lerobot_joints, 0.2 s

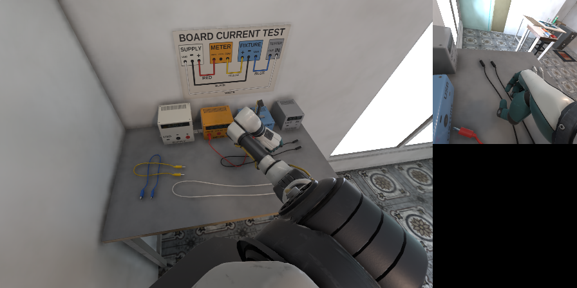R joints 11 35 77 -1 -112 148, 318 -597 45, 14 -30 -95, -92 -40 -1, 10, tips 17 29 107, 17 65 108, 7 43 74, -10 40 66, -22 39 60. Torso joints 435. Base. Head -40 49. Camera 51 -56 685, 50 -42 -75, -64 -77 0
{"j1.pos": 10.8, "j2.pos": 35.4, "j3.pos": 76.6, "j4.pos": -0.5, "j5.pos": -111.7, "j6.pos": 148.1, "grip.pos": 10, "thumb_x.pos": 17.4, "thumb_y.pos": 29.3, "thumb_z.pos": 106.7, "index_x.pos": 17.5, "index_y.pos": 65.1, "index_z.pos": 107.8, "middle_x.pos": 6.5, "middle_y.pos": 43.4, "middle_z.pos": 73.8, "ring_x.pos": -10.0, "ring_y.pos": 40.1, "ring_z.pos": 65.7, "little_x.pos": -21.6, "little_y.pos": 38.6, "little_z.pos": 59.9, "t1.pos": 434.6, "forward.pos": 0.0, "left.pos": 0.0, "turn_left.pos": 0.0, "pan.pos": -40.0, "tilt.pos": 48.6}

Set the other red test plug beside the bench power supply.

{"j1.pos": 11.0, "j2.pos": 35.4, "j3.pos": 76.4, "j4.pos": -0.7, "j5.pos": -111.7, "j6.pos": 148.0, "grip.pos": 10, "thumb_x.pos": 17.4, "thumb_y.pos": 29.2, "thumb_z.pos": 106.7, "index_x.pos": 17.5, "index_y.pos": 65.3, "index_z.pos": 107.9, "middle_x.pos": 5.7, "middle_y.pos": 43.4, "middle_z.pos": 73.2, "ring_x.pos": -10.1, "ring_y.pos": 40.0, "ring_z.pos": 65.7, "little_x.pos": -21.1, "little_y.pos": 39.1, "little_z.pos": 59.5, "t1.pos": 434.6, "forward.pos": 2.8, "left.pos": 0.0, "turn_left.pos": 3.3, "pan.pos": -40.0, "tilt.pos": 48.6}
